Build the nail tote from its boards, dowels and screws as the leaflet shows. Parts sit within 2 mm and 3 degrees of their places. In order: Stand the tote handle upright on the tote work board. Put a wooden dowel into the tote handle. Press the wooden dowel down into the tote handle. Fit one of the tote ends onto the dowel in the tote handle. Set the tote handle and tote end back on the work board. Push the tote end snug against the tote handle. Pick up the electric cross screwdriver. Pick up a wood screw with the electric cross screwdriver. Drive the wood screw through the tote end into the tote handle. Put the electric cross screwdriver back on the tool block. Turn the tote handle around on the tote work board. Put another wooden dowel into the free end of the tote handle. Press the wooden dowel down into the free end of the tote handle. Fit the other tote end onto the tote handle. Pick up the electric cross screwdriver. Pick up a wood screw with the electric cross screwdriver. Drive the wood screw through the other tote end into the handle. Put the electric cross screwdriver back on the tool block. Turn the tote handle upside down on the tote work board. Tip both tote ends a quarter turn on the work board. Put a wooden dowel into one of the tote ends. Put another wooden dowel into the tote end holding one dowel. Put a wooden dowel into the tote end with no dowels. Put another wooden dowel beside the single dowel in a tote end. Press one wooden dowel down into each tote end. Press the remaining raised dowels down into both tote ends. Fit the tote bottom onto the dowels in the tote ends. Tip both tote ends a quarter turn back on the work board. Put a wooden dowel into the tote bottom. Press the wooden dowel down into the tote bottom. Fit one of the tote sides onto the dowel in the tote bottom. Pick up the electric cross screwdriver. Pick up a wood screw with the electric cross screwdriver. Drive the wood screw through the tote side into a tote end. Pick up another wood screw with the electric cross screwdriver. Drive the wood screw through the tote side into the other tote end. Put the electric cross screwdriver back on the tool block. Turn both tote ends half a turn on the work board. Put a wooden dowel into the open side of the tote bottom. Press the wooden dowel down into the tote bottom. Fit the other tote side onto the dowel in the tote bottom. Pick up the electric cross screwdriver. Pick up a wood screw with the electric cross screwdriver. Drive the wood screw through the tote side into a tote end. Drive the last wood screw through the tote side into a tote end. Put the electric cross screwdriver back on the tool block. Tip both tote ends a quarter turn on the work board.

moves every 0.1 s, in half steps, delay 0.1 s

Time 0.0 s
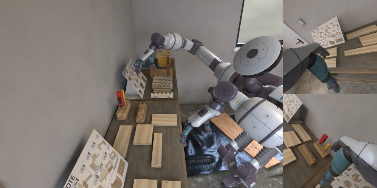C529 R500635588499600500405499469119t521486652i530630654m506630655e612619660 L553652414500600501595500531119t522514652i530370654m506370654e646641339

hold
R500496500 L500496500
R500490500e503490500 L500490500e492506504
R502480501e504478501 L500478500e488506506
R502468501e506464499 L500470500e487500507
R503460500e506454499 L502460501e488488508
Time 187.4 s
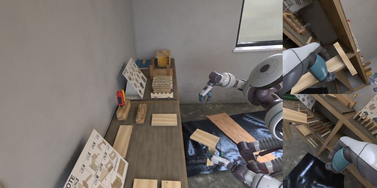C529 R630738614512599498402512481007t522538653i524578655m508554593e744729661 L613776508494499600600500506048t522477653i530408654m506408654e719766373

R500450500e499448504 L500448500e502456501
R500454500e502450504 L500454500e500456500
R500456500e503452503 L500458500e500456500
R500456500e503450503 L500454500e500456500
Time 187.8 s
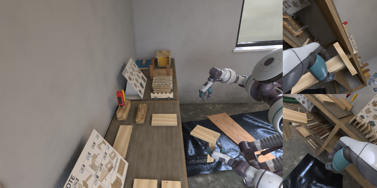C529 R630727614512599498402512481007t522538653i524578655m508554593e744719662 L613766508493499600600500507048t522477653i530408654m506408654e719758373

R500454500e502450504 L500450500e500456500
R500456500e502452501 L500452500e500458500
R500454500e500452503 L500454500e500458500
R500458500e502454501 L500458500e500458500
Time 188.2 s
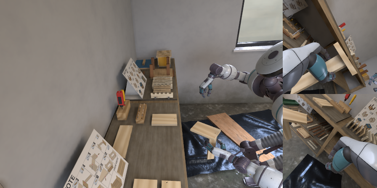C529 R630718614512599498402511481007t522538653i524578655m508554593e744708662 L613756508493499600600500507048t522477653i530408654m506408654e719749373

R500454500e500452503 L500454500e498458499
R501456498e502454501 L500456500e500460500
R501456498e502454501 L500456500e500460500
R500456500e500454503 L500454500e500460500
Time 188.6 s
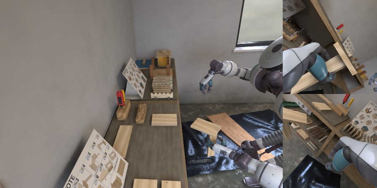C529 R630709614512599498402511481007t522538653i524578655m508554593e744699663 L613748508493499600600500507048t522477653i530408654m506408654e719741373

R500456500e499456502 L502454501e500460500
R500456500e499456502 L500454500e500460500
R500456500e500458500 L500456500e500460500
R500456500e500456503 L500456500500500503500e500460500
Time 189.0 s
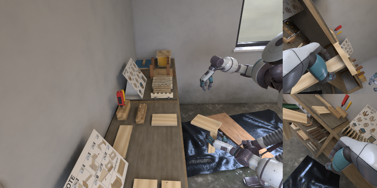C529 R630701614512599498402511481007t522538653i524578655m508554593e744690663 L613739508493499600600500507048t522477653i530408654m506408654e719733373

R500458500e499456502 L500456500e500460500
R500454500e499454502 L500452500e500460500
R500454500e499456502 L499450502e500458500
R500450500e499454502 L499448502e500458500
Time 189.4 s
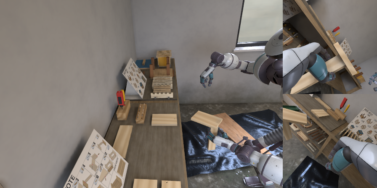C529 R630692614512599498402511481007t522538653i524578655m508554593e744681664 L613730508493499600600501507048t522477653i530408654m506408654e719725374

R500454500e500454500 L500452500e500456500
R500450500e499452502 L500450500e501454498
R500450500e502452501 L500450500e500454500
R500446500e499450502 L500444500e500454500
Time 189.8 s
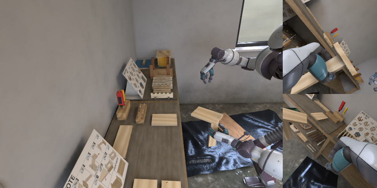C529 R630682614512599498402511481007t522538653i524578655m508554593e743672664 L613720508493499600600501507048t522477653i530408654m506408654e719716374

R500448500e500450503 L500446500e500454500
R500450500e502450501 L500448500e498454499
R500454500e503452500 L500452500e498454499
R500454500e503454500 L500452500e498452499
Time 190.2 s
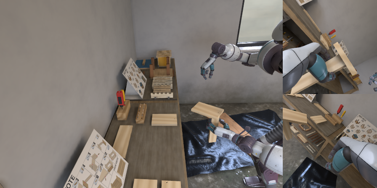C529 R630672614512599498402511481007t522538653i524578655m508554593e743662664 L612710509493499600600501507048t522477653i530408654m506408654e719707374

R502452501502500501500e504452498 L500452500e498452499
R502452501e506450499 L500452500e498450499
R500452500e504448501 L500452500e498450499
R500452500e503448500 L500450500e498450499
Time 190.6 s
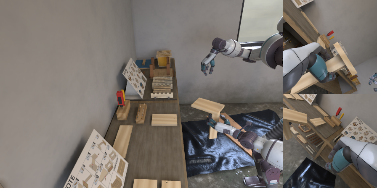C529 R630662614511599499402511481007t522538653i524578655m508554593e744652664 L612701508493499600600501507048t521477653i530408654m506408654e719697374

R500452500e504448501 L500452500e498450499
R501454498e506448499 L502454501e498450499
R501458498e507448501 L502458501e498448499
R503466500e510450498 L503462500e497448497
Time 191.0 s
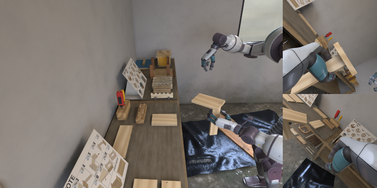C529 R630653614511599499402511481007t522538653i524578655m508554593e744641665 L612691509493499600600501507048t521477653i530408654m506408654e719687374

R502474501e510456498 L503472500e497454497
R500482500498500499500e507466501 L503484500e498468499
R500490500e503478503 L503490500500500500500e500482497
Re502488501 L503498500498500499500e501492498
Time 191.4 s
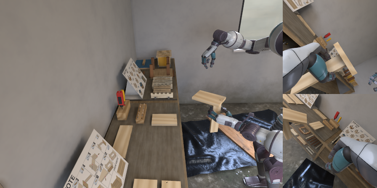C529 R630648614512599499402511481007t522538653i524578655m508554593e746632664 L613685508493499600600501507048t522477653i530408654m506408654e719678374

R501498498500500500500
R501496498 L500494500
hold
hold
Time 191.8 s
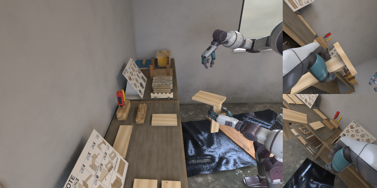C529 R630648614513599498403512481007t522538653i524578655m508554593e746631665 L613686508493500600600500507048t521477653i530408654m506408654e719677373

L499494502502500501500
R500496497 L497492500
R496490486 L492482494502496501500
R489482473 L487466487502492501500
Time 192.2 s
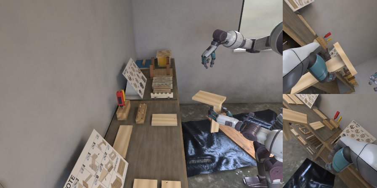C529 R630648614513599498403512481007t522538653i524578655m508554593e746631665 L613686508493499600600500507048t521477653i530408654m506408654e719677374

R483474458500498503500 L481452482502488501500
R479468447500496503500e457438525 L475444477500484503500
R478468444e451436522 L472440475502482504500
R480468448499498502500e446470510 L474444474503484503500
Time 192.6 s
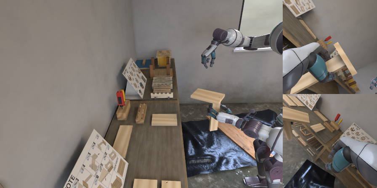C529 R628644608512599499403511480007t522538653i524578655m508554593e739623668 L610679506488499599599500512048t521477653i530408654m506408654e728683381

R480472448499496502500e435532489 L474446474502484501500
R480472448500496503500e425560475 L475448477502484501500
R477466443499496504500e416552474 L470444473502482504500
R475464436e404540472 L464448466502480504500
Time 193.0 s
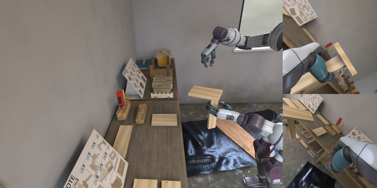C529 R623637596511599499403510478007t522538653i524578655m508554593e726624667 L604667500475498597597500525048t521477653i530408654m506408654e737690394

R471460428500496503500 L455448456503478503500
R467452417500496503500 L443450449503478503500
R465452410500494503500 L439462445502478501500
R463450406500494503500 L447472455500480503500
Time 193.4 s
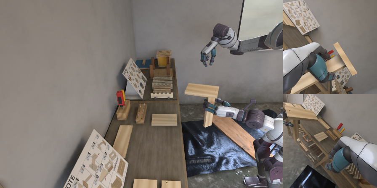C529 R617630582509600499403508476007t522538653i524578655m508554593e706631661 L594658492462497593593501538048t521477653i530408654m506408654e740697410

R463450406500494503500 L464480468500486503500
R463452406499496504500e385470454 L484490485
R462456403499496504500e403432474 L495494493502496501500
R464464402499494504500e410430471
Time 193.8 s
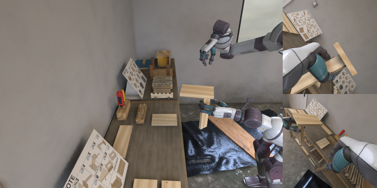C529 R609620563507600500404507472007t522538653i524578655m508554593e679631650 L586654484454497589589501546048t521477653i530408654m506408654e736700419

R462472400499494504500e408462449
R461480399497494503500e411472441
R459480398497496503500e417462441
R459480398499496504500e419466435 L500496500
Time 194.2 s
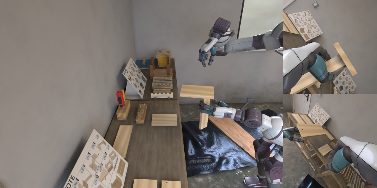C529 R601614543505600500405505469007t522538653i524578655m508554593e660621641 L586654484453496588588501548048t521477653i530408654m506408654e737700421

R460480396498494506500
R460480396498494506500
R461480399499494504500
R461482402499496504500
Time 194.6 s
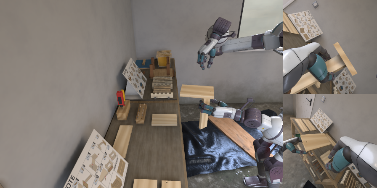C529 R593610522503600500406503465007t522538653i524578655m508554593e644615626 L586654484453496588588501547048t521477653i530408654m506408654e737700421

R465484410499496504500
R474488430
R484490453499498504500
R492496478
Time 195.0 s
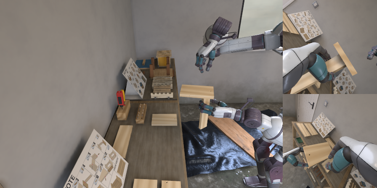C529 R586607504501600501407501463007t522538653i524578655m508554593e633612610 L586654484453496588588501547048t521477653i530408654m506408654e737700421

hold
hold
hold
hold
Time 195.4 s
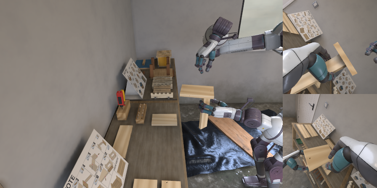C529 R584606502500600501407500463007t522538653i524578655m508554593e631612607 L586654484453496588588501547048t521477653i530408654m506408654e737700421

B502501500
B510504500
B521509500
R494502498 B533514500
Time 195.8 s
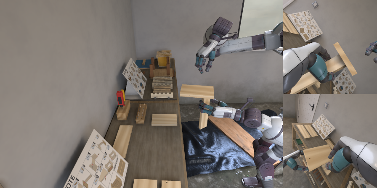C529 R584606502499600500407500463007t522538653i524578655m508554593e630612607 L585653484453496588588501547048t521477653i530408654m506408654e736700420

B544519500
B553522499
B559525499
B563526499
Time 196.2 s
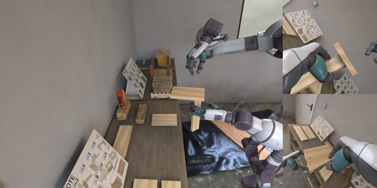C529 R567606496499600500407499463007t522538653i524578655m508554593e614612602 L568654479453496588588501548048t521477653i530408654m506408654e719700416

B565527500
B565527500
B563527500
B558525500
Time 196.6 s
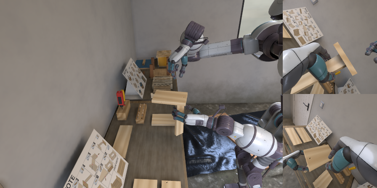C529 R540606489500600500407500463007t522538653i524578655m508554593e587612595 L541654472453496588588501547048t521477653i530408654m506408654e692700408

B551522500
B543518500
B533514499
B522509499
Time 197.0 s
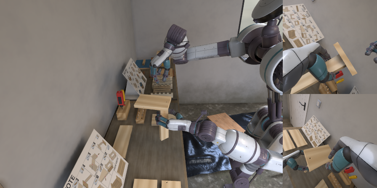C529 R517607482500600500407500463007t522538653i524578655m508554593e565612588 L518654465453496588588501547048t521477653i530408654m506408654e670700401

hold
hold
hold
hold
